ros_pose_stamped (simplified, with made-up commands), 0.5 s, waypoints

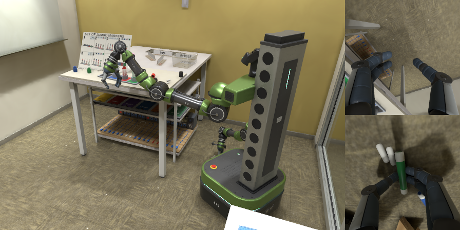R 435 -257 17, 0 0 -100, 49 -87 0, 13, tips 0 -16 145, 12 14 147, -12 14 147. L 592 640 836, 0 0 -100, 2 100 0, 44, tips 0 31 145, 12 -30 146, -12 -30 146. Base. Camera -882 1322 1437, 70 -55 -45, -61 -79 2
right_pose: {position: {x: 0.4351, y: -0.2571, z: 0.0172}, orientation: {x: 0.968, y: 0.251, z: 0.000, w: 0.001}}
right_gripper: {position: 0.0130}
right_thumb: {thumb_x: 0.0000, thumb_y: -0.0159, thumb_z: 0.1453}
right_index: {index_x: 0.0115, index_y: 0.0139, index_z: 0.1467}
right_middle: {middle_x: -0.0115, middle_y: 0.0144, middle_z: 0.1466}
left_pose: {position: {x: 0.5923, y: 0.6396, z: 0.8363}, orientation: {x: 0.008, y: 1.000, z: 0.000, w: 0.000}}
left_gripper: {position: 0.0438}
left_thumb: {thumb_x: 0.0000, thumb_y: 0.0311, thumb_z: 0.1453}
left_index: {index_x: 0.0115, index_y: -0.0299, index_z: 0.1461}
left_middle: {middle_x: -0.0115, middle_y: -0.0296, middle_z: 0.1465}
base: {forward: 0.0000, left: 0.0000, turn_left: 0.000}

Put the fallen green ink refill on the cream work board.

right_pose: {position: {x: 0.4414, y: -0.2618, z: 0.0530}, orientation: {x: 0.963, y: 0.268, z: 0.023, w: 0.016}}
right_gripper: {position: 0.0000}
right_thumb: {thumb_x: 0.0000, thumb_y: -0.0068, thumb_z: 0.1421}
right_index: {index_x: 0.0115, index_y: 0.0065, index_z: 0.1444}
right_middle: {middle_x: -0.0115, middle_y: 0.0088, middle_z: 0.1440}
left_pose: {position: {x: 0.5923, y: 0.6394, z: 0.8366}, orientation: {x: 0.008, y: 1.000, z: 0.000, w: 0.000}}
left_gripper: {position: 0.0435}
left_thumb: {thumb_x: 0.0000, thumb_y: 0.0312, thumb_z: 0.1452}
left_index: {index_x: 0.0115, index_y: -0.0293, index_z: 0.1461}
left_middle: {middle_x: -0.0115, middle_y: -0.0296, middle_z: 0.1464}
base: {forward: -0.0002, left: 0.0000, turn_left: 0.000}
